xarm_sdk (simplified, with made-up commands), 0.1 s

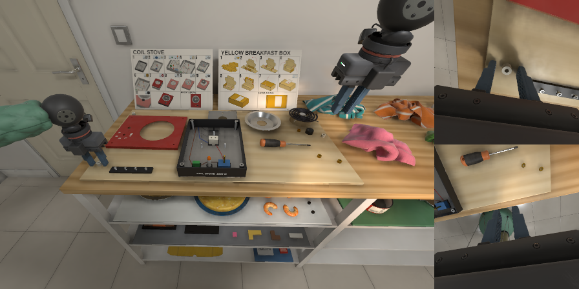R 528 -300 264, 14 0 -99, 0 -100 0, 20. L 555 430 26, 0 0 -100, 0 -100 0, 37. Base. Camera 143 2 476, 75 1 -66, 2 -100 0
right.set_servo_cartesian([527.6, -299.8, 264.5, -179.9, -7.9, 0.0])
right.set_gripper_position(151)
left.set_servo_cartesian([555.4, 430.4, 26.1, 180.0, 0.0, 0.3])
left.set_gripper_position(285)
base.move(0.0, 0.0, 0.0)

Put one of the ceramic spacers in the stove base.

right.set_servo_cartesian([527.7, -299.8, 264.4, -179.9, -7.9, 0.0])
left.set_servo_cartesian([555.4, 430.0, 26.5, 180.0, -0.1, 0.3])
left.set_gripper_position(0)
